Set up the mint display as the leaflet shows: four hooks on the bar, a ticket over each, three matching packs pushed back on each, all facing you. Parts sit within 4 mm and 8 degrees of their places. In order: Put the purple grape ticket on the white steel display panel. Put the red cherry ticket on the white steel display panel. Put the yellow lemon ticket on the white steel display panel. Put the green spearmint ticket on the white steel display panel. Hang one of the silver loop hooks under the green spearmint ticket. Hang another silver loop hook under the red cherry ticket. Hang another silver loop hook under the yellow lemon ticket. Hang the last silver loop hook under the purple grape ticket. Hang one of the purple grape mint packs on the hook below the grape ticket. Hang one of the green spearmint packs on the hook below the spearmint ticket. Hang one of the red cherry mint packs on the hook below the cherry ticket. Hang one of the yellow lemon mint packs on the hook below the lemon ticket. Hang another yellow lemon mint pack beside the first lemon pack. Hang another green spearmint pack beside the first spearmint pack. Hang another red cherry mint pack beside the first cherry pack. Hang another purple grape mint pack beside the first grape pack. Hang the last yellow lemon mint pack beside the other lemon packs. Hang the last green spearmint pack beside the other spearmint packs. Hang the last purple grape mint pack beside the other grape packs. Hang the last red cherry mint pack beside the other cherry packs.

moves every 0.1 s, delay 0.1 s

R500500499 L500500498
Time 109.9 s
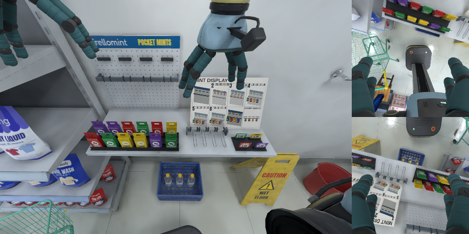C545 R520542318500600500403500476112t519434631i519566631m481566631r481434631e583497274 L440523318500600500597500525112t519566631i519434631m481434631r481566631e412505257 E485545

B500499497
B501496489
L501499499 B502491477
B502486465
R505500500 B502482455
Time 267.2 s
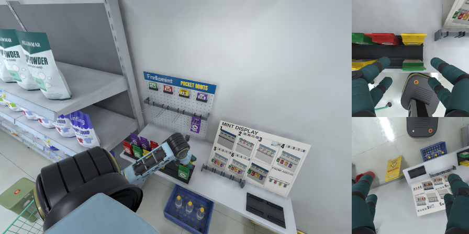C540 R586543255500600500430500571112t519434631i519566631m481566631r481434631e581499180 L508652336513595529590500457061t519539631i519461631m481461631r481538631e433618285 E545540

L494512479
hold
hold
hold
L499500499
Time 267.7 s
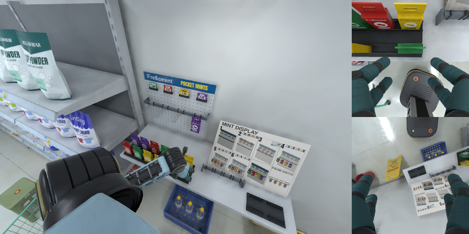C540 R586544255500600500430500571112t519434631i519566631m481566631r481434631e580499180 L506656329513595528590500457061t519539631i519461631m481461631r481538631e430618282 E545540

L499501500
L501509502
L502518505
L503526507
L504529508
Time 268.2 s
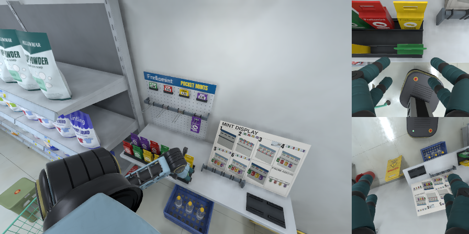C540 R586543255500600500430500571112t519434631i519566631m481566631r481434631e581499180 L506660330513595528590500457061t519539631i519461631m481461631r481538631e431618282 E545540

L504530508e505502503
L503527508e505501504
L501519505e503501503
Le501500501
hold
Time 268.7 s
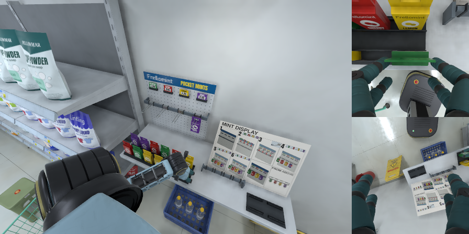C540 R586544255500600500430500571112t519434631i519566631m481566631r481434631e580499179 L508671334513595528590500457061t519539631i519461631m481461631r481538631e433619282 E545540

hold
hold
Lt500495500i500505500m500505500r500495500
hold
Lt500495500i500505500m500505500r500495500
Lt500499500i500501500m500502500r500499500
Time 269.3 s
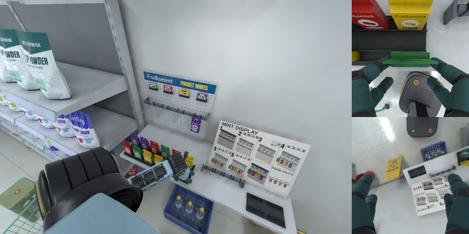C540 R586544255500600500430500571112t519434631i519566631m481566631r481434631e580499179 L508671334513595528590500457055t519535631i519464631m481465631r481535631e433619282 E545540

Lt500493500i500512499m500511499r500489499
Lt500486498i500522496m500521496r500480496
L500494500t500483497i500526494m500524494r500476494
L500484500t500488498i500520496m500512497r500488497
L500469500t500488498i500518496m500502500r500498500
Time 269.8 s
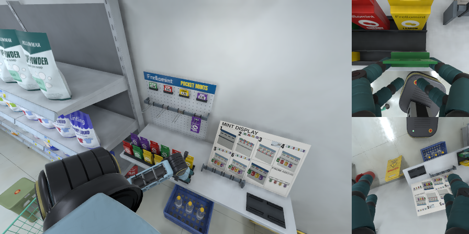C540 R586544255500600500430500571112t519434631i519566631m481566631r481434631e581499179 L508669334513595528590500457050t519533631i519467631m481487627r481513627e433619282 E545540

L499454499t500490499i500514498m500493503r500507503
L499442499t500492499i500511498m500491503r500509503e504500513
L499435499t500494500i500509499m500490503r500509503e509501518
L496434503t500495500i500507499m500492502r500508502e512501521
L490437509t500496500i500507499m500493501r500506501e513500523
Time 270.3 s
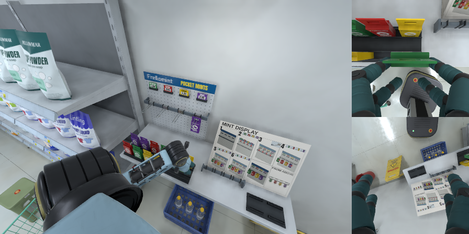C540 R586543255500600500430500571112t519434631i519566631m481566631r481434631e580499180 L508646334514595528590500457051t519533631i519466631m481476630r481523630e435619287 E545540

L479450520i500506499r500505500e505496520
L467469533t500496499i500505499m500496500r500504500e493493514
L457486542e484490508
L451495547t500497499m500498500e481490505
L449497549i500505500r500502500e482490505
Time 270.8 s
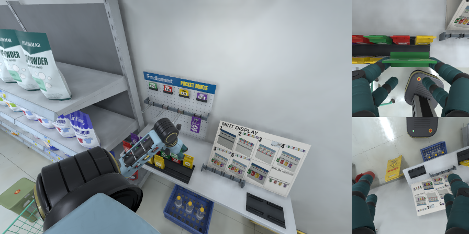C540 R586543255500600500430500571112t519434631i519566631m481566631r481434631e580499179 L495634347514595527590499457052t519533631i519465631m481471631r481528631e432616292 E545540

L450498549t500497500r500501500e484489506
L450498549t500496500i500507500m500501500r500499500e486489509
L450499549t500495500i500509499m500503500r500497500e488489511
L450499549e490488514
L450498549i500508499m500502500e491487517
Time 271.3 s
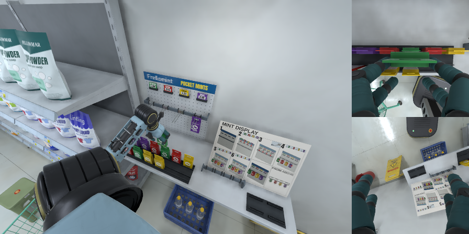C540 R586543255500600500430500571112t519434631i519566631m481566631r481434631e581499179 L474633368514595527590499457052t519533631i519465631m481473631r481527631e426612296 E545540

L450498549t500496499i500507499m500499500r500501500
L450498549i500506499
L450498549m500498500r500502500
L450498549t500497500i500505500m500498500r500502500
L453498545
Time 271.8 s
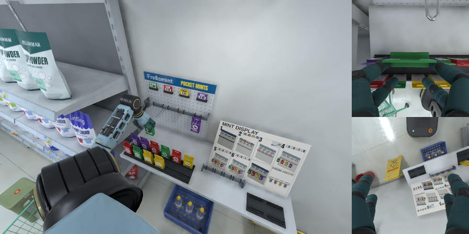C540 R586543255500600500430500571112t519434631i519566631m481566631r481434631e581499179 L454633390514595527590499457052t519533631i519465631m481472631r481528631e424605305 E545540

L459498540
L469498529i500506499
L482498516t500496499i500507499m500501500r500499500
hold
Li500507499r500498500
